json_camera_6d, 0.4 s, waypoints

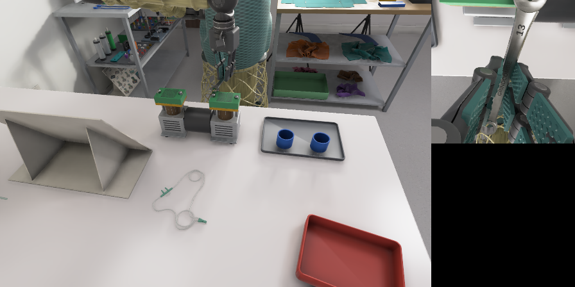R 33 -240 831, 5 71 71, -89 -28 35, 13. Base. Camera 603, -5 -70 -71
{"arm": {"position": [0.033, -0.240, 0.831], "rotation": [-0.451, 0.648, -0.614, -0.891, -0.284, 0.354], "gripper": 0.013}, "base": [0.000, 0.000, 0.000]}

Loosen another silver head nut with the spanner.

{"arm": {"position": [0.033, -0.229, 0.830], "rotation": [-0.463, 0.644, -0.609, -0.884, -0.293, 0.363], "gripper": 0.000}, "base": [0.000, 0.000, 0.000]}
